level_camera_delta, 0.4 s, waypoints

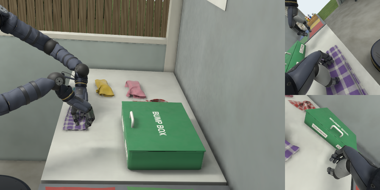R -202 714 1323, 0 100 0, 99 0 17, 21, tips 15 29 124, 21 65 125, 4 65 125, -13 66 122, -27 67 109. L -269 805 1582, 0 100 1, -7 -1 100, 52, tips 15 -14 125, 21 -81 125, 4 -80 125, -13 -81 122, -28 -82 109. Base. Camera 832, 3 39 92, 100 -8 0

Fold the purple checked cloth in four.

R500500500500500500499t500500500i500500500m500500500r500500500 L500510500500500500500t500500500i500500500m500500500r500500500l500500500 B500500500
